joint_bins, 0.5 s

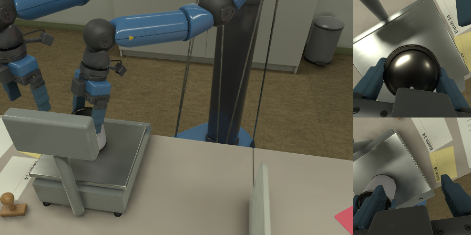R joints 1 58 37 0 -95 -1, 728 -222 272, 0 0 -100, 0 -100 0, 94. L joints -31 43 53 -4 -76 11, 661 -114 208, 32 -12 -94, -34 -94 0, 82. Torso joints 750. Camera 1083 389 741, -66 -37 -65, -49 87 1

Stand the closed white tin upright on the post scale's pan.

128 128 128 128 128 128 255 128 129 120 128 135 128 197 128
